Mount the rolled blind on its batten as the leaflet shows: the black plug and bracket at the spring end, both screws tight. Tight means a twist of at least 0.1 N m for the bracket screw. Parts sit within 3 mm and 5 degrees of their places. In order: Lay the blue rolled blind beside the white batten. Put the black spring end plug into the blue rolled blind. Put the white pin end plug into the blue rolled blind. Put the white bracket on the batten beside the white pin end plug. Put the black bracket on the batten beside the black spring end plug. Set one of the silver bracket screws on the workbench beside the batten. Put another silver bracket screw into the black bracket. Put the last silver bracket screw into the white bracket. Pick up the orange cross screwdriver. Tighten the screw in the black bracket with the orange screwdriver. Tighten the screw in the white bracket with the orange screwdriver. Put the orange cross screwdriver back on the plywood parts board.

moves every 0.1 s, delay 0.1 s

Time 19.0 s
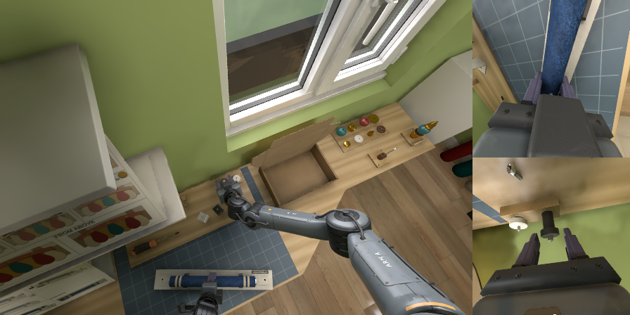C569 R484727308472570565408500460049e568635250 L475736208500595532499532405037e416632155 E500569

R500500499500500500474 L500500500500500501517
hold
R500500500
hold
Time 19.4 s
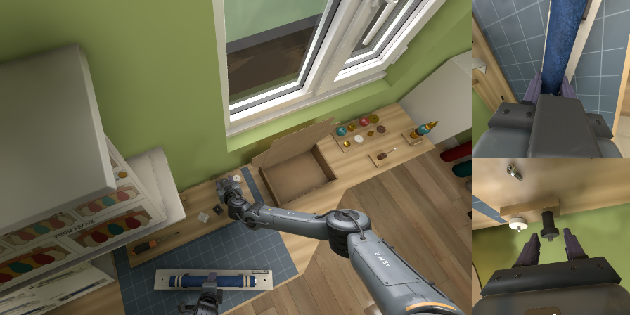C569 R484727308472570565408500460035e568635250 L475736208500595531499531405051e416632155 E500569

L500500500
hold
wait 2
R500493500 L500492497
R500485499 L500482495
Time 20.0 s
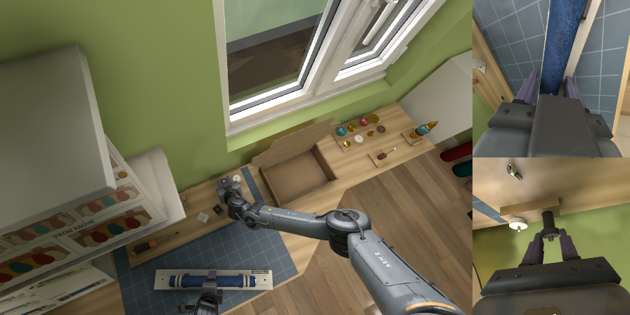C569 R484727308472570565408500460033e569635250 L475735208500595532499532405054e416632155 E500569

R502475498498501500500 L500471493
R505470493496504502500 L500465494500498499495
R513479480489512506500e526500490 L503469503502490493500
R520493465482520509500e527509475 L506478514504480486500
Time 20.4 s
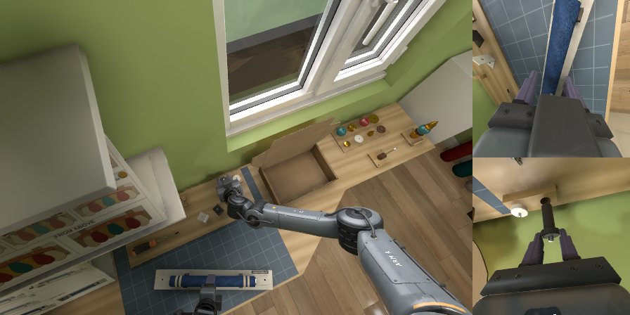C569 R485717306472572564407498463033e576633251 L475724205500595531500531405054e413628151 E500569

R524502459478523510500e525515463 L507489522505473480500
R525506458477524511500e522516454 L508496527505469477500
R525506458477525511500e517516448 L508499527505468477500
R525506456477525511500e512515443 L507500527506468477500
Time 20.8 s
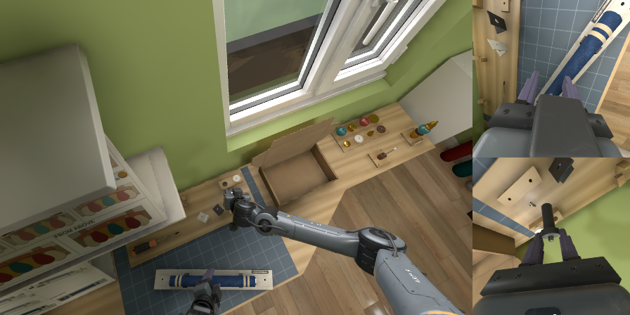C569 R496716287479587544403475505033e588640230 L479718216513590542551530419049e411625149 E500569

R525506454477525512500e508512439 L506500527506467476500
R525506454477524512500e503509438 L507499528506467476500
R526506453477523512500e499505440 L506500529506468476500
R526505452477523513500e499500444 L506500530506468476500
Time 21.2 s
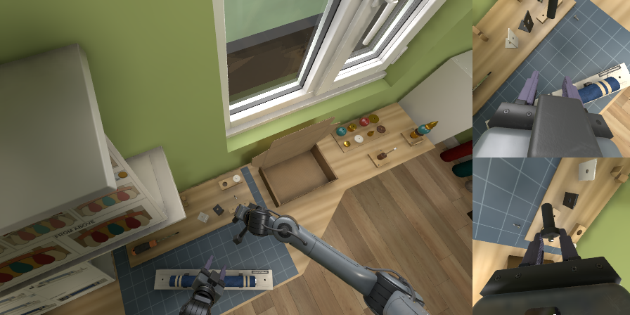C569 R505718270476594523416468544033e591644209 L481718226519581556587513452049e415626148 E500569

R526504451478521514500 L506500533506467477500
R526504451480520514500 L507500537506467477500
R526504451481518514500 L508500546506469479500
R525503452482516515500 L509501553505473482500
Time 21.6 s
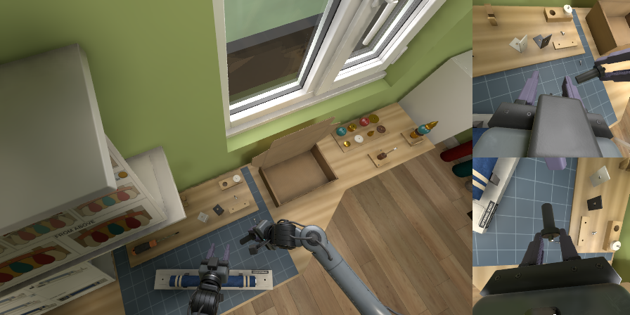C569 R518720248460592502443473578033e592642186 L484718241513568572598480500049e429629148 E500569

R525502453484515516500 L512502559503483490500
R525502453486514516500 L513504560501496501500
R525502453486514516500 L513505560498510512500
R524503455487514515500 L514505558496519519500
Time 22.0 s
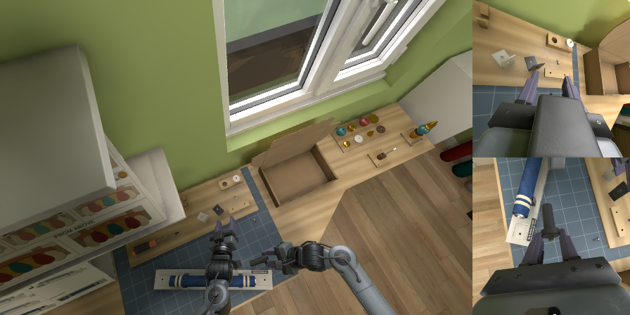C569 R530721223436577492472487595033e601631168 L490720270504563577592468522049e447641166 E500569

R521507460489513512500 L513504556496522520500
R516513467491512508500 L513504552496520518500
R506523481495510501500 L510505546497514513500
R499529492498508495500 L509504541498508507500
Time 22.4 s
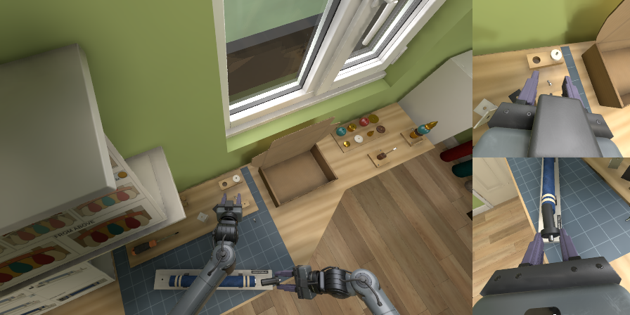C569 R538725208424565494491498600033e602627162 L495722292507569572600494496049e448647184 E500569

R496525497500505493500 L506503530499503503500
R497517499501503494500 L505502520500501501500
R499509499500502497500 L503502509
L501500502
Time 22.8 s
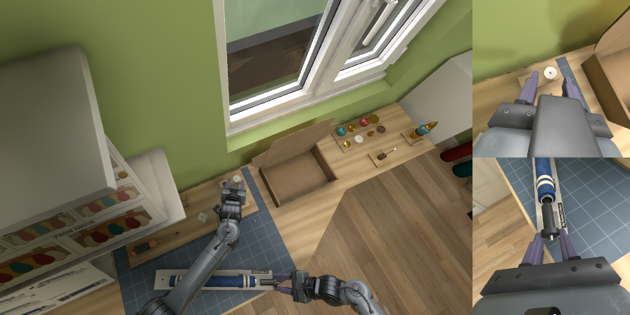C569 R538735206429570500500500600033e597629160 L498723306508570571599501488049e452648197 E500569

hold
hold
L500505503
L500511507
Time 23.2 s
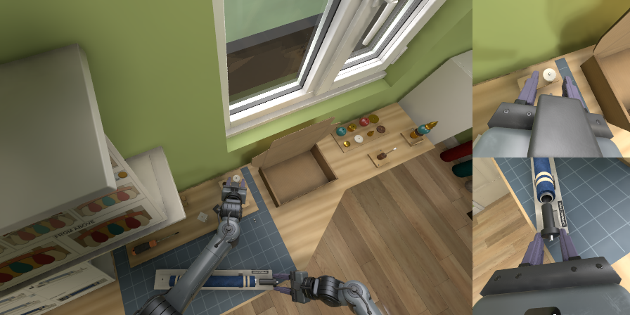C569 R537736206429571501501500600033e596629160 L499723306508570571599501488049e452648199 E500569

L501514510
L501516511499499499500
L501515511
L501513509
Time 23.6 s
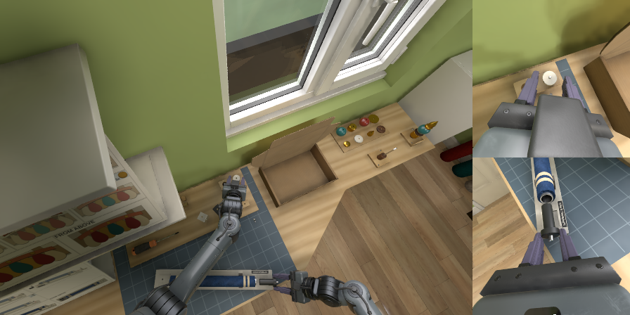C569 R537736206429571501501500600033e596629160 L499729310508571570599500489049e454648204 E500569

L501511507e500499516
L500509506e497500515
L499505504
L500502501
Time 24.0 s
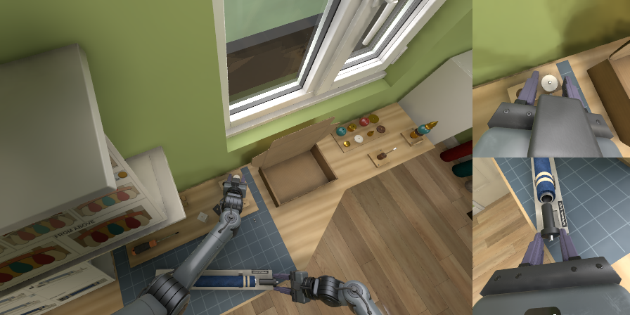C569 R537736206429571501501500600033e596629160 L499734314508571570599500489049e455647211 E500569

hold
L500500500500500500474
hold
hold
hold
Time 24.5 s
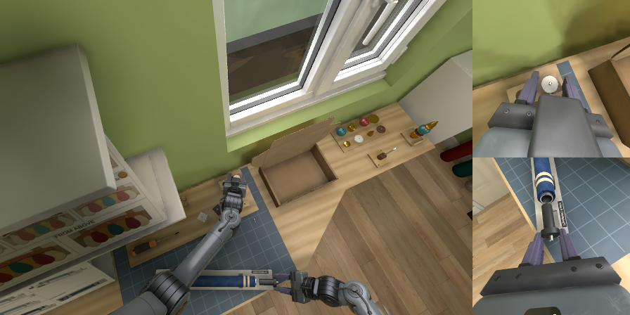C569 R537736206429571501501500600033e596629160 L499734314508571570599500489049e455647212 E500569

hold
hold
hold
hold
L500492500
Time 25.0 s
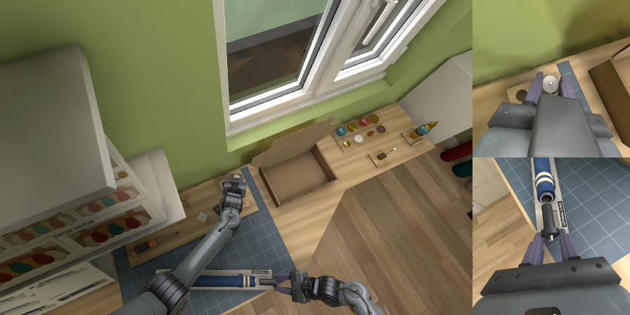C569 R537736206429571501501500600033e596629160 L499734314508571570599500489033e455647212 E500569

L500482500
L500471500
L499462499
L494460492500500495500
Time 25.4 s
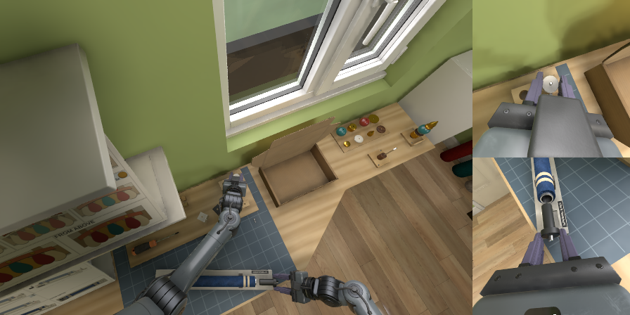C569 R537736206429571501501500600033e596629160 L499727314508571570599500489033e453648208 E500569

L488464482500500489500
L478477469499499482500
R500500499 L471490460499498475500
L467499455499498472500
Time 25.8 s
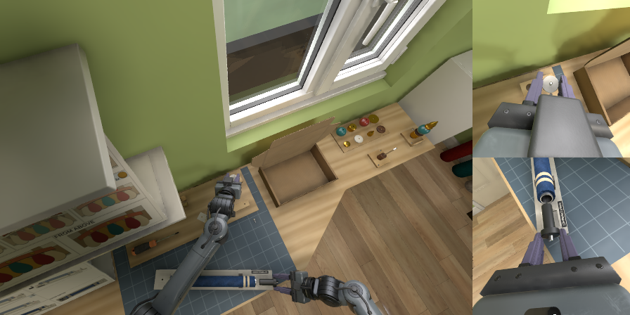C569 R537736206429571501501500600033e596629160 L494712306518570569598484490033e444649191 E500569

L467503453499498471500
L467505453498498471500
L466505453497498471500
L465505453496497472500
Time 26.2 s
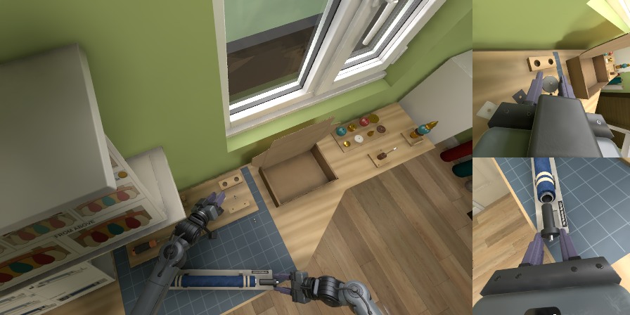C569 R537736206429571501501500600033e596629160 L477712284546556569580440495033e424641168 E500569

L464505452494496473500
L464505452492495473500
L464505452490494474500
L464506453488493476500
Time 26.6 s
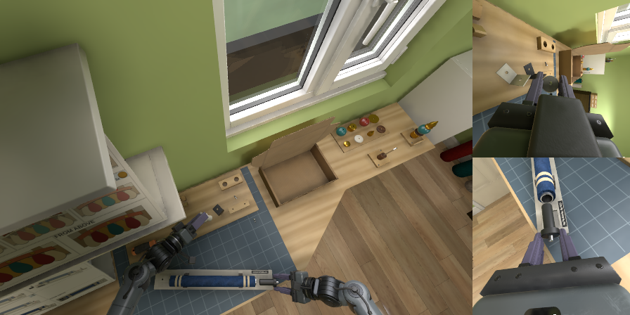C569 R537736206429571501501500600033e596629160 L462714263561541568550414507033e413634158 E500569

L463506453486493477500
L463506453484493477500
L463506454482493478500
L463507454480493480500
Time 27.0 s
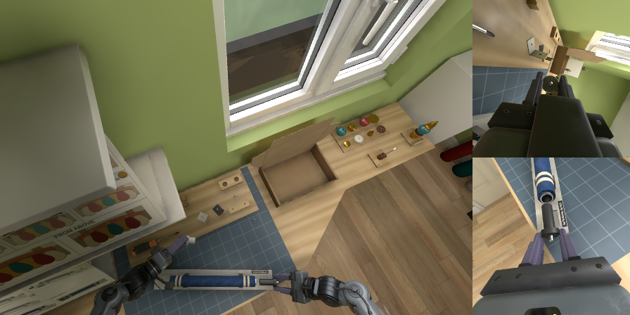C569 R537736206429571501501500600033e596629160 L447716244566534567520406529033e408629154 E500569

L464507453479493480500
L463507453479492480500
L464508455478493482500
L469511459475496485500
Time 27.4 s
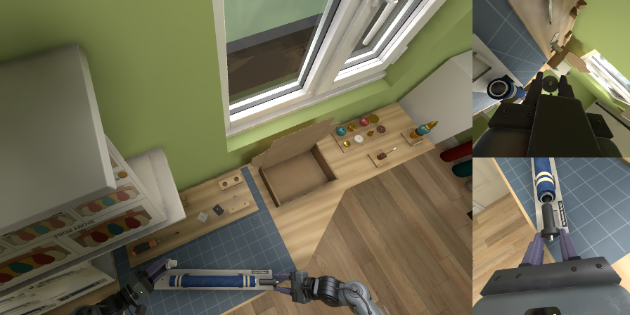C569 R537736206429571501501500600033e596629160 L429720220569534564483422561033e399623154 E500569

L475515466472500490500
L486520479472505499500
L497522490474511506500
L503522498476513509500
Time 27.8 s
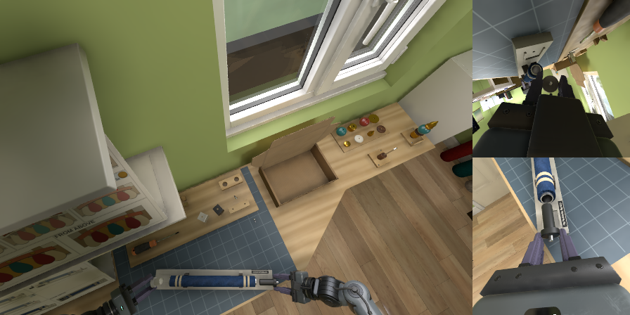C569 R537736206429571501501500600033e596629160 L420726208573547548476451584033e393622158 E500569

L503520500478513510500
L501515500483510508500
L501509500489507505500
L501504499495504503500
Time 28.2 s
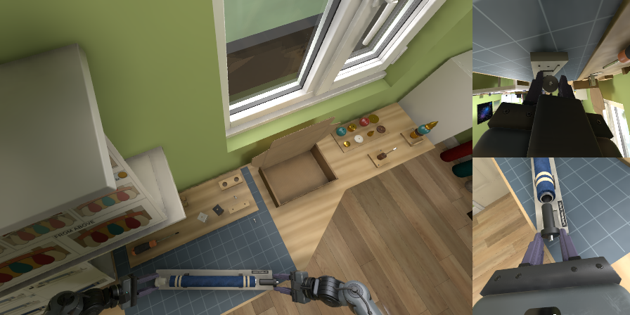C569 R537736206429571501501500600033e596629160 L421735207571568514498481598033e390624164 E500569

L500501500
hold
hold
R496499501500500501500 L503500501499500499500
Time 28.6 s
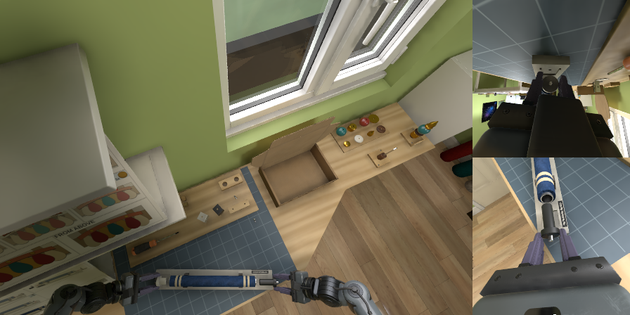C569 R537736206429571501501500600033e596629160 L421735207571570511501484599033e389624164 E500569

R492498502500500502500 L506501500
R490499502 L506501500e499500500
R490499501500500501500 L506500500
R489499501 L506500500500499500500
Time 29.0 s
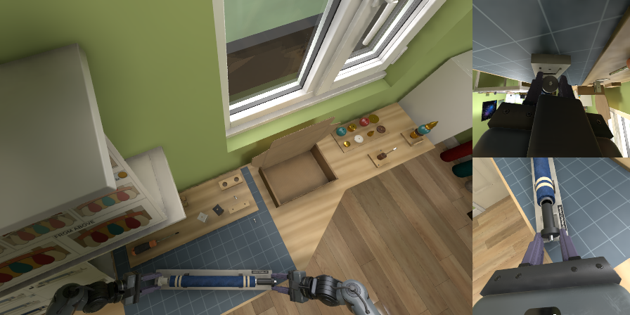C569 R534735206428569501501500600033e595630160 L423735207571570510501485599033e389624164 E500569

R488500501 L507500500
R486500500 L507500500
R484500500 L509500500
R484500500 L511500500
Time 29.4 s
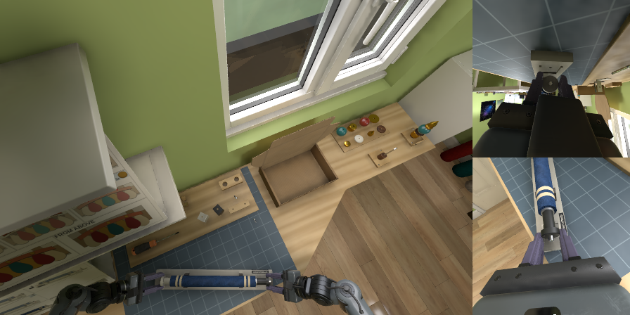C569 R528735207428569501501500600033e592631159 L426735207571569511500485599033e391624163 E500569

R483500500 L510500500
R484500500e495502501 L509500500
R487500500 L507500500
R493500500
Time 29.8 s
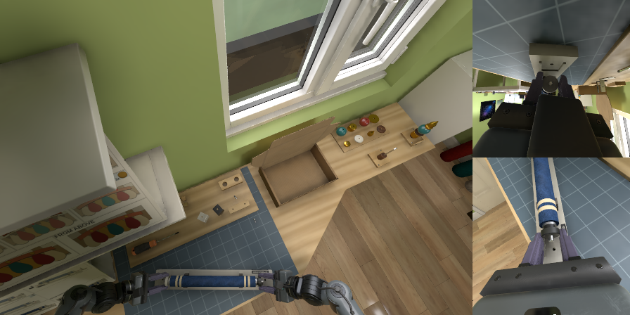C569 R522735207428569501501500600033e589632159 L430735207571570511500485599033e393625162 E500569

L501500500
R497499500
hold
R497499500500500501513 L501500500500501499513
hold
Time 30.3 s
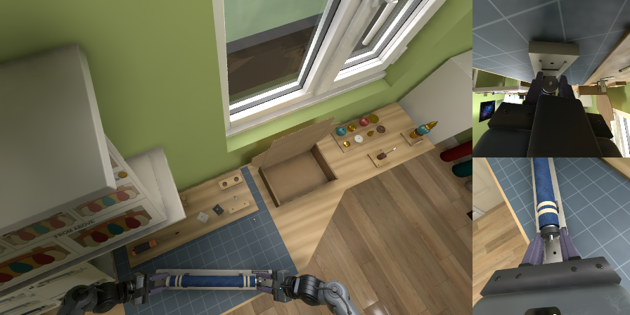C569 R520735207428570501501500600033e589632159 L430735207571570511500485599033e393625162 E500569

hold
L502500500
hold
hold
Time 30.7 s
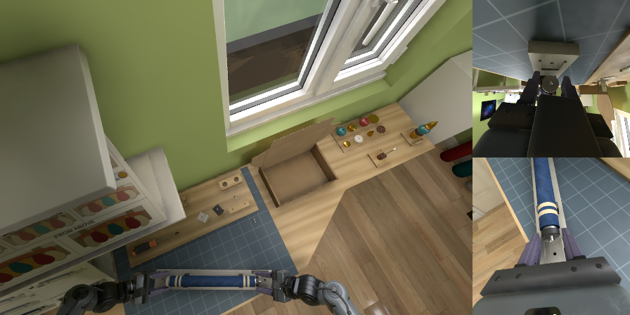C569 R520735207428569501501500600046e588632159 L431735207571569510500485599046e393625162 E500569

hold
hold
L494495499
L488488498
L482478498504500496500
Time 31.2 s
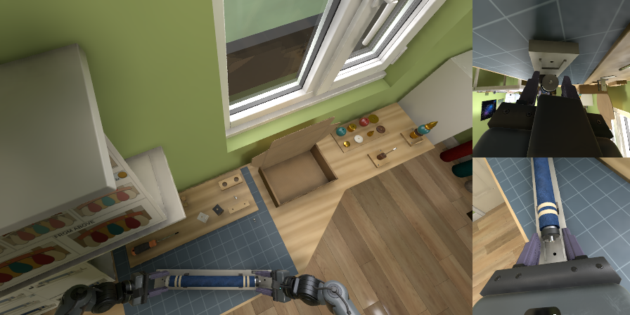C569 R520735207428569501501500600046e589632159 L428733207571569510500485599046e391623161 E500569

L481470498510501491500
L486468500517504489500
L493471502522508490503
L501481506522516499500
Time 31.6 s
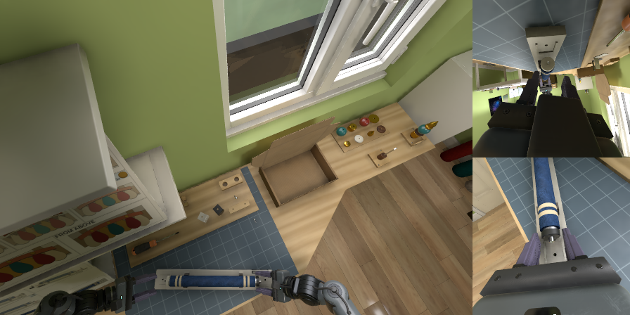C569 R520735207427569501501500600046e589632159 L423721207580557519502466594046e387618160 E500569

L505491510520521512500
L508498513518523521500
L508503512516524525500
L508505514515523527500
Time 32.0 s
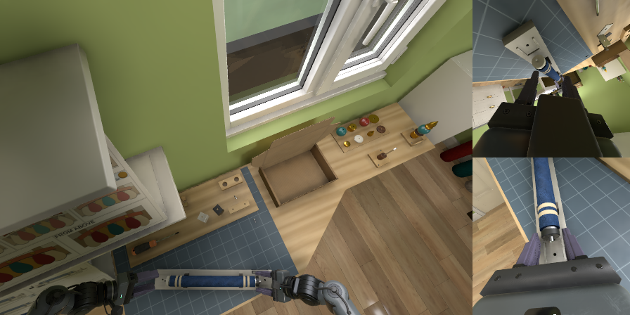C569 R520735207427569501501500600046e589632159 L425718212569572510546446570049e382612158 E500569

L507504516515523528500
L507504516515523528500
L506503516515523528500
L507502517515523528500
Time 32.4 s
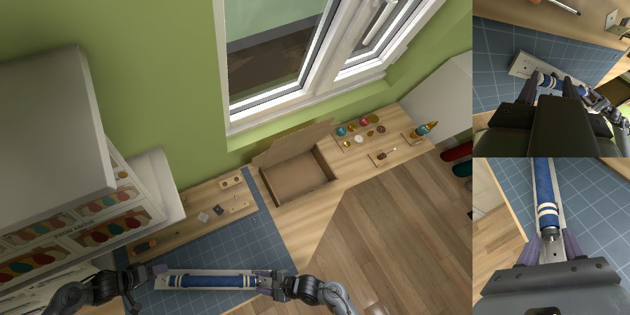C569 R520735207428569501501500600046e589632159 L428720219537593510586462535049e383610155 E500569

L507502518515523527500
L507502517513521525500
L506501516512520522500
L507500517511521521500e505514509
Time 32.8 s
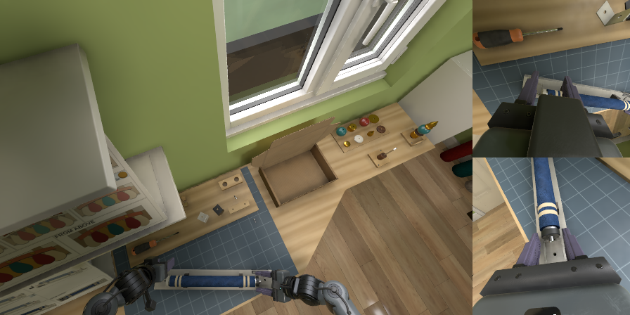C569 R520735207428569501501500600046e589632159 L432720227506597523600494498049e388614153 E500569

L508500518511523522500e507521515
L510501520511526522500e512526517
L513501522510529522500e516528518
L515500525509532522500e517526520
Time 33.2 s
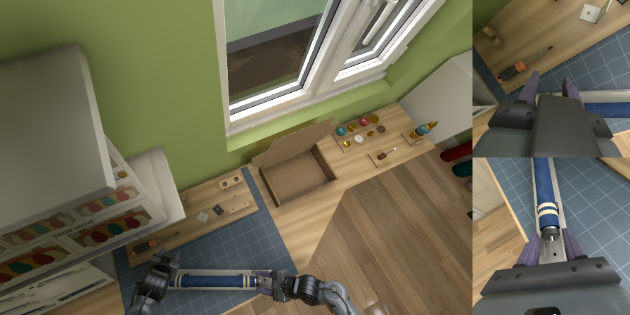C569 R520735207428569501501500600046e589632159 L436720236488591539588528462049e392624161 E500569

L518500528506534520500
L520501528502535517500
L522501528497536514500
L524502527492536511500
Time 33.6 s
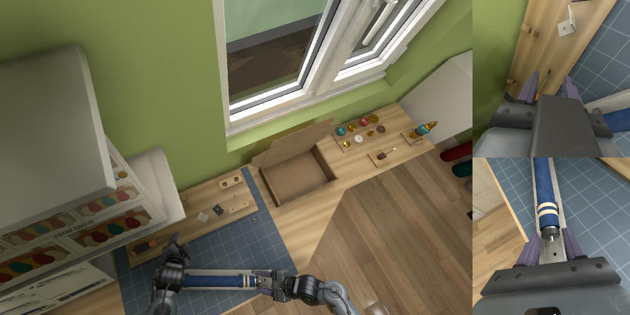C569 R520735207428569501501500600046e588632159 L444721246488586549553548430049e395631168 E500569

L524503526486535508500
L524503524482533506500e503510522
L521502522481530505500e529517502
L520502519481528504500e553524494
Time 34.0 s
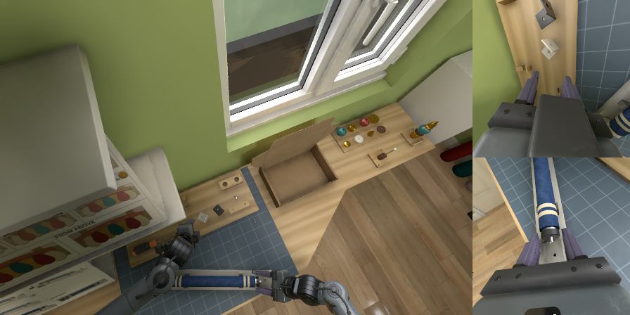C569 R519735207427569501501500600046e589632159 L456722259500596530498530404049e399637180 E500569

L518502516481527503500e562526502
L517501516482526503500e561524516
L513500514486520503500e548516520
L509500509491513502500
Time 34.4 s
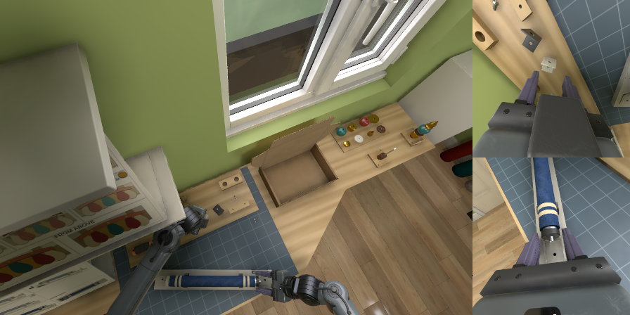C569 R520735207428569501501500600046e589632159 L463722266501600504462504408049e423647186 E500569

L504501503495507501500
L501500501
hold
hold
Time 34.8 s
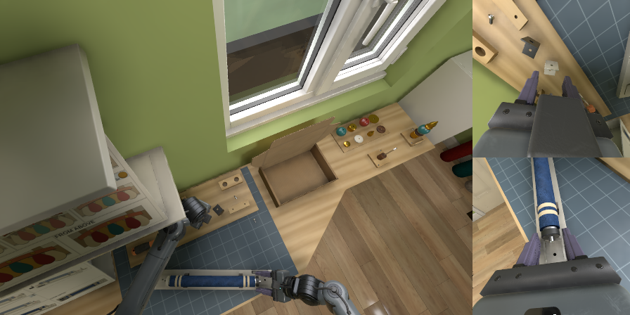C569 R520735207428569501501500600046e589632159 L464722267500600499456500410049e427648188 E500569

L500508500
L500515499
L500518500501500500500
L501519500
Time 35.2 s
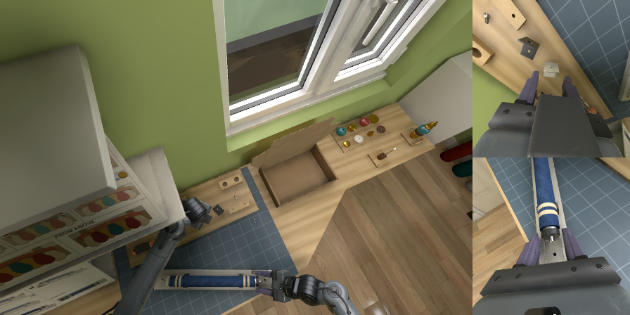C569 R520735207428569501501500600046e589632159 L464727267500600500456500410049e426648189 E500569

L500517500
L500513500
L500507499
hold
